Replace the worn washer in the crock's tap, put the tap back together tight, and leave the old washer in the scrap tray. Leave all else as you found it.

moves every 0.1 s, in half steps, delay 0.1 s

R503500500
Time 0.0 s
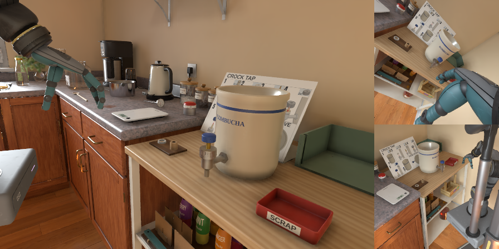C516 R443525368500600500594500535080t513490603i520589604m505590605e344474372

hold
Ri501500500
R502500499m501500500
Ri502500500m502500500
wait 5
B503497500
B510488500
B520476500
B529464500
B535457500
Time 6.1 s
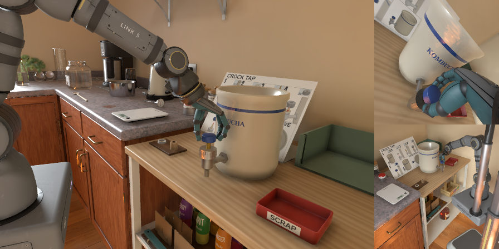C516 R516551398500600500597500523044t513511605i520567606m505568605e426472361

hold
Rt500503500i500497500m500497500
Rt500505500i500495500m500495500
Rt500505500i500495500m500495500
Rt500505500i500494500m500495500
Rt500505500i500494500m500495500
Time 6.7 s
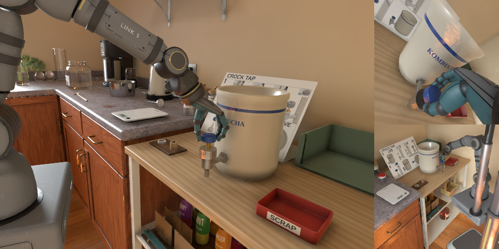C516 R516551398500600500597500523036t513514605i520563606m505564605e426472361

Rt500501500i500494500m500495500
Rt500507499i500495499m500497499
Rt502525493i499487496m500490496
Rt504540483i498480493m499482492
Rt505543478i497477491m499480491
Rt506544478i496475491m499479491
R502496499
R502492499
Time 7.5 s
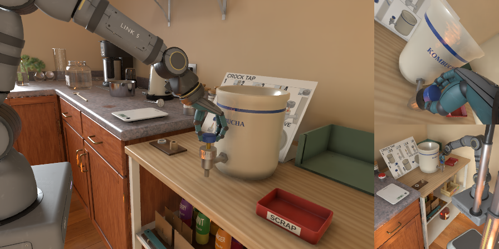C516 R516551398500600500597500523029t512518604i519560605m504560605e426472361

R502486496t507543478m501479491
R502482496
R500476497
R500480500
R500476500
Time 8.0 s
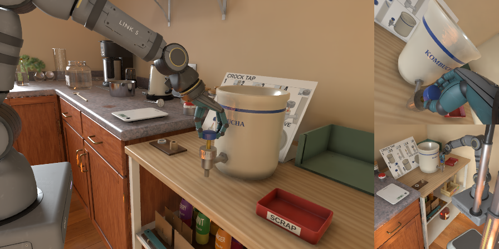C516 R516548398500600500597500523029t515518604i517561605m503559605e425472360

R502474499
R502480499t502543478
hold
R500496500
hold
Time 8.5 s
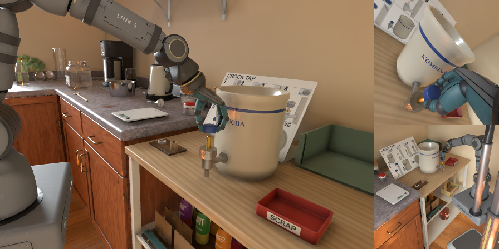C516 R516544398500600500597500523029t515518604i517561605m503559605e424472360

Rt502543478i500474490
R498500501500502500500t501540481i501476492m502481492
R489496516500510500500t499534486i502479494m502485494
R475494534500520500500t498528491i502483496m501488496
R458500557500530500500t500524492i499486496m500489496
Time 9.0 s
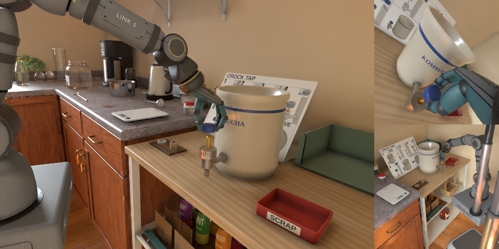C516 R515544399500600500598500520029t509518604i521559606m506560605e423471360

R446516571500536500500t503521494i498489497m500489496
R446546574499538498500t506519496i498490498m500490497
R451572567500536500500t507518496i498491498m499490497
R461596552500532500500t507517496i498492498m499491497
R473608538500528500500t505517497
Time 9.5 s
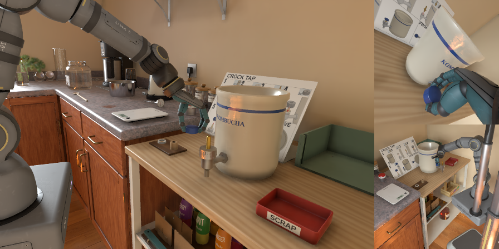C516 R505551413500600500600500495030t509517604i521559606m506560605e423472365

R483616523500522500500t504516497m499492498
R491614514500518500500m499493498
R495600506503512500500
R498578501503508500500
R499556498t502516497i498492498m500494498
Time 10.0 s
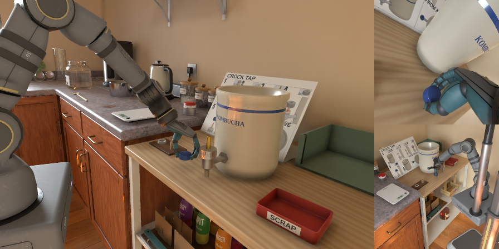C516 R501575418500600500598500481030t512516605i521559606m505560605e430478377

R500540497500502500500
R500524497t503516497
hold
hold
hold
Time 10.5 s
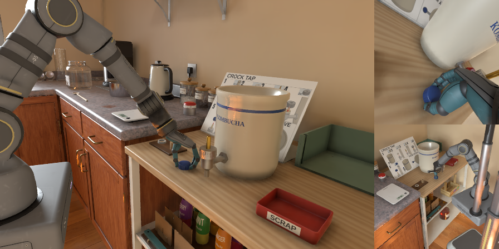C516 R501581418500600500598500479031t512516605i520559605m505560605e432481381

Rt501508499i499496499m500497499
Rt499500500i500500501m500499500
R502504499500498500500t500499500i500501500m500501500
Rt500498500i500502500m500502500
Rt500499500i500503500m500503500
R502500499500498500500t500498500i500504500m500503500
R502482499t501492500i500511500m500508500
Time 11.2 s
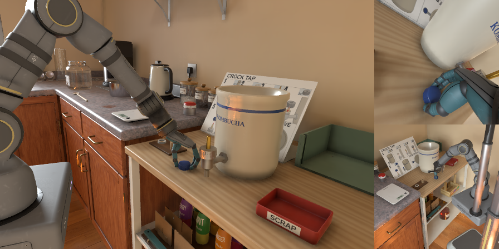C516 R501581418500600500598500480035t512514605i520561606m505562605e432481381

R502460499t501491500i500512500
R502432499500504500500t501495500i500507500
R504416495500508500500t501500500i500501500
R507396490500516500500t500502500i500498500
R512380483500522500500
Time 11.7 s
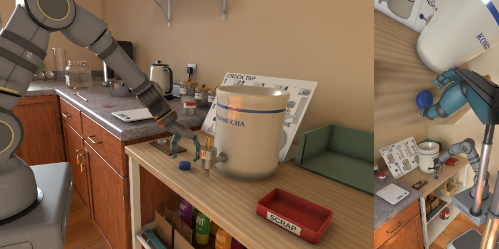C516 R501572418501600500598499479051t513507605i520572606m505570605e430478377

R521370474500530500500
R528374464498536501500
R539396448498542501500
R546422438498546501500
R552460433500548500500
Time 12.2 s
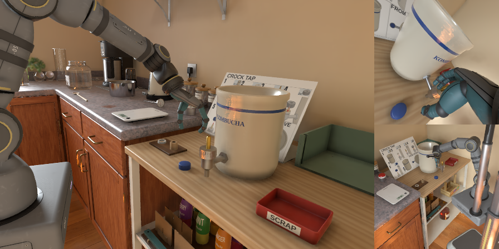C516 R506547412501600500591499459049t513509605i520570606m505570605e426474370

R552490436500548500500
R543516445500546500500
R533526457500542500500
R519522473500530500500
hold
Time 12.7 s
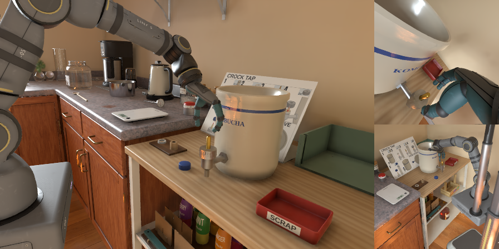C516 R515544400500600500572500430049t513509605i520570606m505570605e432477373

hold
hold
hold
R500520500
R500540500
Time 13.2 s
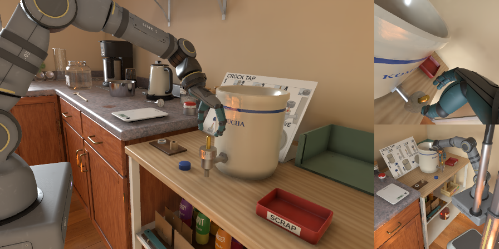C516 R516545398500600500567500426049t513509605i520570606m505570605e433478374

R500564497
R502572499
R500568497
R500554500
R499532498
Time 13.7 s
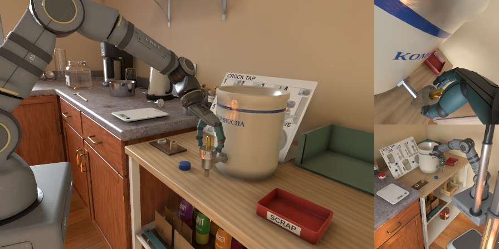C516 R516558398500600500567500426049t513509605i520570606m505570605e436480377

R502514499
hold
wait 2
Rt500502500i500498500m500497500
Rt500504500i500496500m500495500
Rt500504500i500496500
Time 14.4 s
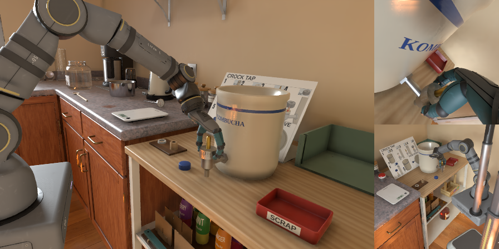C516 R517561398500600500567500426048t513509605i520570606m505569605e437481378

Rt500505500i500495500m500495500
Rt500499500i500495500m500498500
Rt500500499i500499500m501500500
Rt501511499i500495499m500495499
Rt501522496i499491498m500491497
R499500498500492500500t502529493i499487497m500487496
R502500499500454500500t502527493
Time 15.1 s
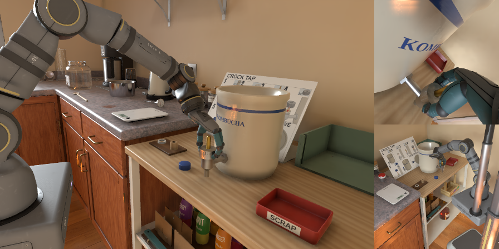C516 R516561398500600500567500426040t513512604i520564605m505564605e437481378

R502500499500412500500t503528493i498485497m500486496
R500498497500378500500
R499500498501366502500
R499500498501376502500t501526494i499487498m500488497
R499500498500392500500t501528493i499485497m500487496
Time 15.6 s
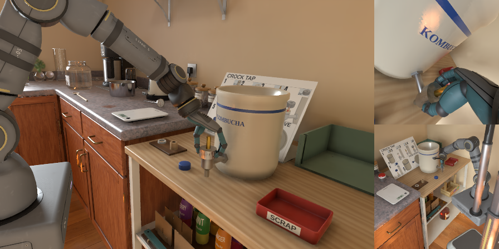C516 R516561398500600500597500476038t514513605i520564605m505564605e431476369

R499502498502406499500i498485497
R499502498500410500500t500527493m499486496
R502502499500412500500
R502502499500412500500
R502502499501400502500
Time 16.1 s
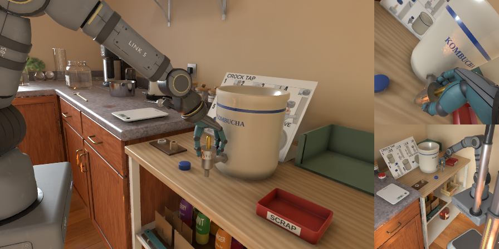C516 R516561398500600499588501547038t514514605i520565605m504564605e434475355

R502500499504384502500
R502498499504370502500e594590392
R502498499504362502500
R502500499501360502500
R503500498501360502500
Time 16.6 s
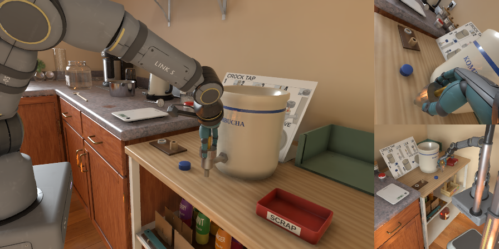C516 R516561398500600499525501597038t514513605i520564605m504564605e450488334

R503500498501360502500t499527493m501486496
R503500498501362502500
R500502497500394503500
R500502497498438501500
Rt497527493
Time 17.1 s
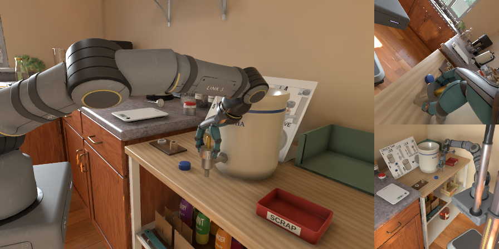C516 R516561398501600501433500574038t515513605i520565606m505564605e467509344

hold
hold
Rt499524494i499486497m500487496
R503498498t500511498i499494499m500494498
R503498498500502500500t501500500i499500500m500499500
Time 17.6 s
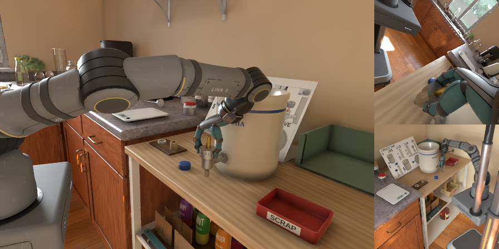C516 R516561398501600500426500567038t513514605i521564605m505564605e469511347

R502498499500510500500t500499500i499501500m500501500
R502500499500548500500t500498500i500501500m500501500
R502500499500590500500t500498500i500501500m500501500
R500498497501624502500t500496500i500503500m500503500
R498498497501636502500t500496500i500504500m500504500
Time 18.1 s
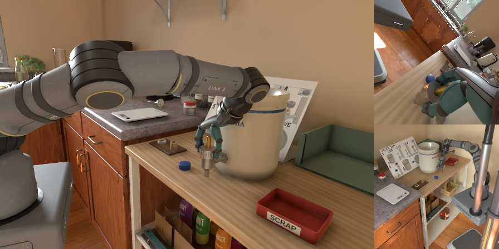C516 R517561398501600500442501581044t513511605i521568606m505567606e466506341

R498498497501640502500t500498500i499503500m500503500
R497500500501640502500i499500500m500501500
R499500498501640502500
R499502498502636499500i500499500
R502502499500622497500
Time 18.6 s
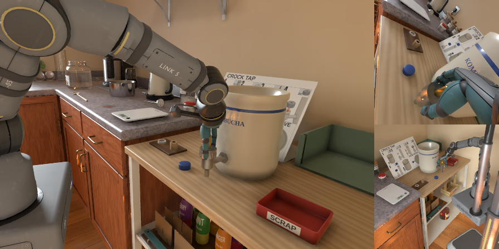C516 R516561398499600499537501593049t513508605i520570606m505570606e447485336

R502498499500604497500t500501500
R503496500500590497500
R501494502502584499500
R501496502502584499500
R501496502500586500500
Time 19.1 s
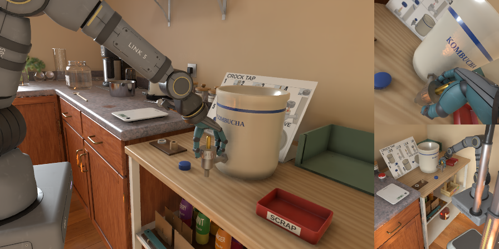C516 R516562398499600500592501540049t513509605i520570606m505570606e433474357

R503498500499596498500
R504498499497612500500e509518561
R506496498496628498500
R506498498496636498500
R503498500496616498500
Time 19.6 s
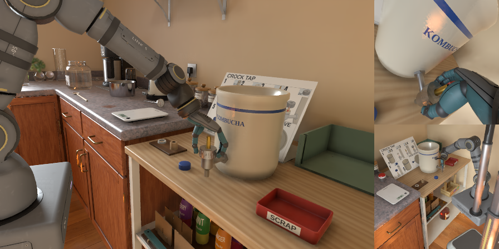C516 R516561398499600501595501468049t513509605i520570606m505570606e431476370

R498502501497572500500
hold
hold
hold
hold
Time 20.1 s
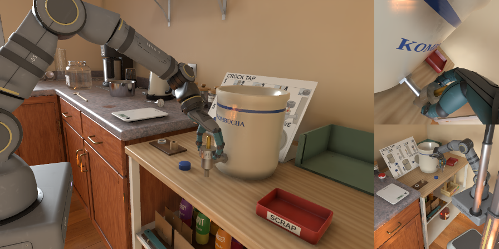C516 R516561398500600500566500425049t513509605i520570606m505570606e436481378

R502500499t500505500i500496500m501495500
hold
R502498499500498500500t500505500i500496500m500495500
Rt500499500i500495500m500494500
R502498499500496500500i500495500m500499500
R502500499500490500500t500504500i500498500m500497499
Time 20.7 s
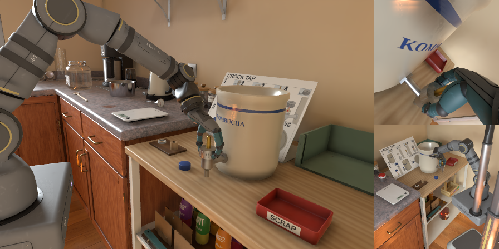C516 R516561398500600500567500426042t513511605i520566606m505565606e436481378

R500500500500454500500t501517498i499495499m500493498
R500500500500412500500t502527494i499490497m500489496
R500500500500378500500t502529493i499487497m500487496
R500500500501366502500t502529492i499486497m499486496
R500500500501378502500t501525494i499487498m499487497
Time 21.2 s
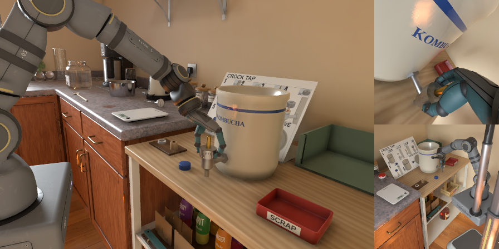C516 R516561398500600500591500458039t513513605i520564605m505564605e432477372

R499500498500392500500t501526493i499486497m500486496
R499500498502406499500t501527493i499485497
R500500497500410500500
R502500499500414500500
R500500500501412502500
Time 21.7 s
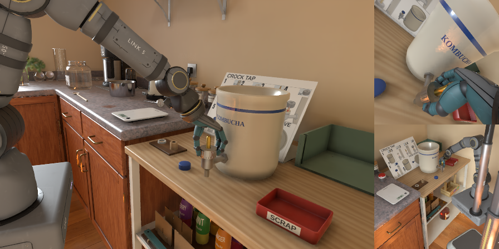C516 R516561398500600499593500536038t514514605i520565605m505564605e432474358

R500500500501402502500e563540395
R500500500502384503500
R500498500504370502500
R500498500504362502500
R499498498502360503500
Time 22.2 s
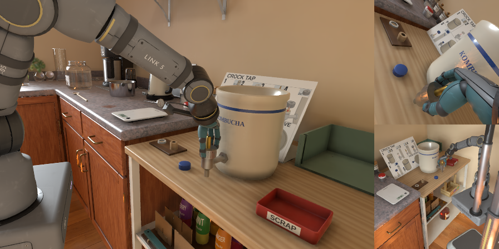C516 R517561398501600498543501590038t513513605i520565605m506564605e445483338

R500500497501362502500
R500500497501362502500
R500500497500364500500
R499500496498394501500
R499500496498438501500
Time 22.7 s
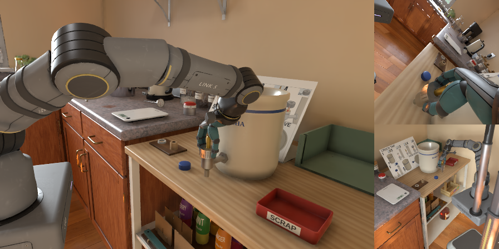C516 R516561398501600501446500584038t513514605i520565605m506564605e465505340

hold
hold
hold
Rt502524494i498487498m499486496
R500498497499504498500t501511498i499494499m500494498
Rt500499500i501500500m501500500
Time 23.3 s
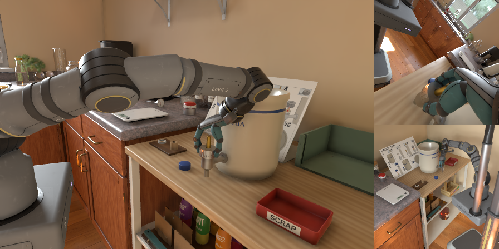C516 R516561398500600500425500566038t512514604i520565605m505564605e469510348

R500498497500512500500i501501500m501501500
R502498499500548500500t500498500i500501500m500501500
R502498499500592500500t500498500i500502500m500501500
R500498497500624500500t501496500i500504500m500503500
R498498497500638500500i499505500m500504500
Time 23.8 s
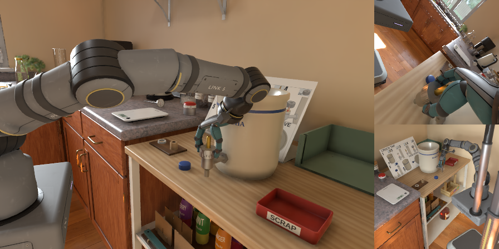C516 R517561398501600500441500581044t512511604i521568605m506568606e466506342

R497498500501640502500i499503500m500503500
R497500500503642500500t500499500i499499500m500501500
R499502498502642499500t500501500i500498500m500499500
R499504496500638500500t500501500
R500502497500620500500
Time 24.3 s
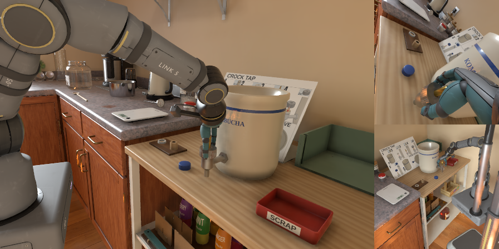C516 R516561398500600500537500593050t513508605i520570605m506571606e447484337

R502498499502602499500
R502496499500590497500
R500496500500586497500
R500494500500586500500
R501494502500586500500
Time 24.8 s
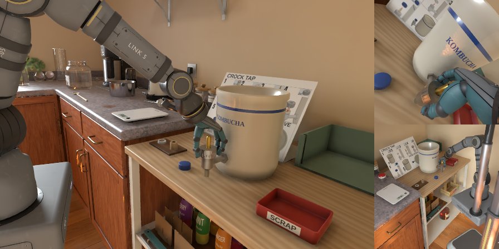C516 R516562398499600500592501540049t513509605i520570605m506570606e432474357

R503496498499596498500
R504498499498612497500
R506498498498628497500
R504498499497636500500
R502500499497616500500
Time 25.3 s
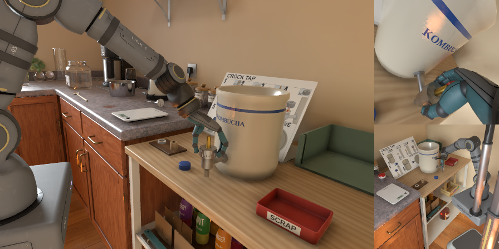C516 R516561398500600501595501468049t513509605i520570605m506570606e430476371

R499502498497572500500
R497502500
hold
hold
hold
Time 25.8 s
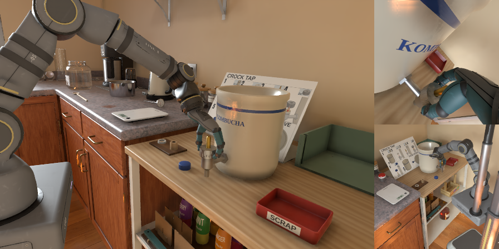C516 R516561398501600500566500425049t513509605i520570605m506570606e435481380

R502500499t500505500i500495500m500494500
hold
Rt500505500i500495500m500494500
R502500499500498500500t500499500i500495500m500499500
Rt500504500i500498500m499497499
R502500499500490500500t501515498i499494499m499492498
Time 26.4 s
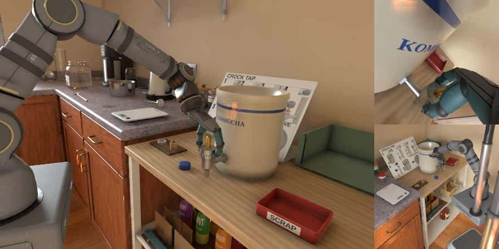C516 R516561398501600500567499426042t513510605i520565606m506566606e435481380

R502500499501452502500t502526494i499489498m499488496
R500500497501410502500t502528493i499487498m500487496
R500498497501378502500t502529492i499486497m500485495
R499500498500368500500t501528492m500486496
R499500498500378500500
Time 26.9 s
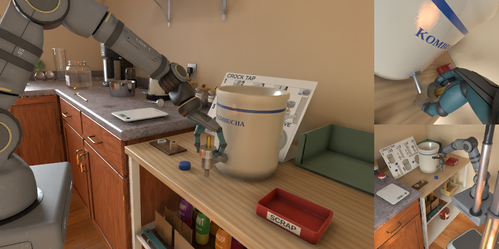C516 R516561398499600500594501467038t514513605i520564605m505564605e431477373

R499500498500394500500
R500500497500406500500
R500500497500410500500
R500500497500412500500t499527493m500485496
R500500497500410500500e548522408
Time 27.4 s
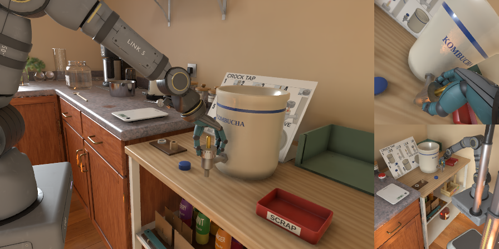C516 R516561398500600499591501541038t514514604i520565605m505565605e431474359

R502500499501400502500
R502500499503382500500
R502498499504368502500
R500498497504362502500
R502498496501360502500
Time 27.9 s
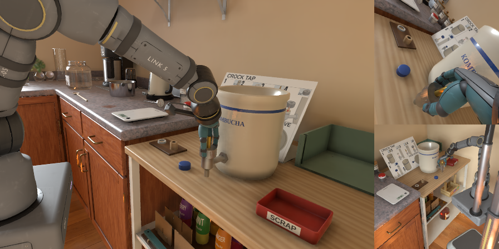C516 R516561398500600499534501594038t513513604i520564605m505564605e444482340

R502500496501360502500
R503500498500362500500
R503500498500364500500
R500500497498394501500
R500500497500436503500
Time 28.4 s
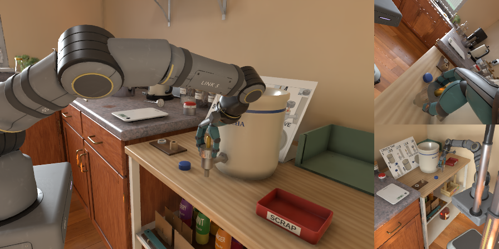C516 R516561398501600500439500579038t513513604i521564605m505565606e464503341

hold
hold
hold
R502500499499502498500t500525494i498487498m500486496
R502498499t500511498i499494499m500493498
